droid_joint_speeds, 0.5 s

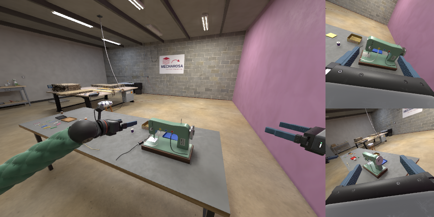R joints 2 45 44 144 -101 65 8, 522 -440 1209, 90 43 -7, 43 -90 -4, 110. L joints 48 60 -35 138 41 -52 -129, 692 196 1154, 84 -50 -21, -48 -87 14, 110. Torso joints 603. Base. Camera 150 0 1407, 95 0 -31, 0 -100 0

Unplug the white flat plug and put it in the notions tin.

[0.00, 0.00, 0.00, 0.00, 0.00, 0.00, 0.00, 0.00, 0.00, 0.00, 0.00, 0.00, 0.00, 0.00, 0.00, 0.00, 0.000, 0.073, 0.282, -0.403]
